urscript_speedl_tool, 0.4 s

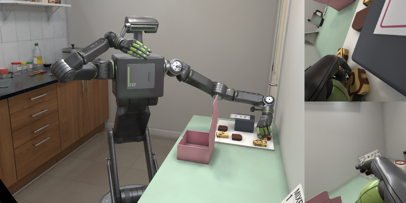R -22 170 1412, 82 57 -12, 12 -37 -92, 96, tips 15 -12 123, 21 106 124, 4 106 125, -13 107 122, -28 104 102. L 652 652 1576, 23 94 -26, 72 1 69, 21, tips 16 -22 106, 17 -71 107, 6 -44 65, -10 -42 58, -21 -41 52. Base. Camera 662, 0 27 96, 100 -2 0

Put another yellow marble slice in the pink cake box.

speedl(in_tool([0.000, 0.000, 0.000, 0.00, 0.00, 0.00]), a=5) # right
rq_move(0) # right
set_thumb([0.000, 0.000, 0.000]) # right
set_index([0.000, 0.000, 0.000]) # right
set_middle([0.000, 0.000, 0.000]) # right
set_ring([0.000, 0.000, 0.000]) # right
set_little([0.000, 0.000, 0.000]) # right
speedl(in_tool([-0.007, -0.002, -0.018, 0.00, 0.00, 0.00]), a=5) # left
rq_move(204) # left
set_thumb([0.000, 0.000, 0.000]) # left
set_index([0.000, 0.000, 0.000]) # left
set_middle([0.000, 0.000, 0.010]) # left
set_ring([0.000, 0.004, 0.011]) # left
set_little([-0.001, 0.003, 0.010]) # left
set_base([0.000, 0.000, 0.000])
